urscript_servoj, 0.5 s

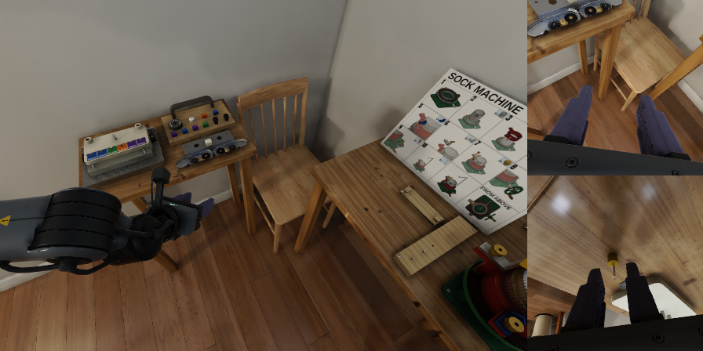R joints -51 131 -39 69 -28 55 -84, 218 -786 47, -42 -2 -91, 5 -100 0, 26. L joints 118 55 -118 137 -56 -37 -26, 494 196 148, 73 -13 -67, -17 -98 0, 50. Torso joints 508. Base. Camera 234 8 624, 60 6 -80, 11 -99 0
servoj([-0.8852, 2.2848, -0.6724, 1.1983, -0.4875, 0.9575, -1.4688]) # right
rq_move(184) # right
servoj([2.0539, 0.9653, -2.0620, 2.3981, -0.9773, -0.6541, -0.4624]) # left
rq_move(120) # left
set_torso([0.508])
set_base([0.000, 0.000, 0.0000])

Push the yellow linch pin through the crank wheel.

servoj([-0.9295, 2.2623, -0.6348, 1.1872, -0.4764, 0.9330, -1.4516]) # right
rq_move(211) # right
set_base([0.000, 0.000, 0.0001])
